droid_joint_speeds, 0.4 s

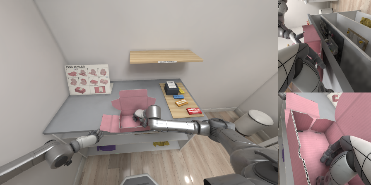R joints 34 40 -68 118 23 -60 42, 516 -51 19, -1 0 -100, 73 68 0, 34, tips 14 26 134, 25 76 135, 7 76 135, -11 44 71. L joints 4 69 -45 113 -125 -1 106, 465 251 33, 86 -2 -52, 2 100 1, 37, tips 13 -14 134, 16 -87 136, 7 -47 80, -11 -44 71. Torso joints 776. Base. Head -7 42. Camera 134 -9 681, 73 -9 -67, -12 -99 0

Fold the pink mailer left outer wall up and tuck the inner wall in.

[0.00, 0.00, 0.00, -0.01, 0.00, 0.01, 0.00, 0.69, 0.000, 0.000, 0.000, 0.003, -0.003, -0.001, 0.000, 0.000, 0.000, 0.000, 0.000, 0.000, -0.03, -0.09, 0.41, 0.36, 0.01, 0.55, 0.35, 0.64, 0.000, 0.000, 0.000, 0.000, 0.000, 0.000, 0.000, 0.000, 0.000, 0.000, 0.000, 0.000, 0.002, 0.000, 0.000, 0.000, 0.00, 0.00]
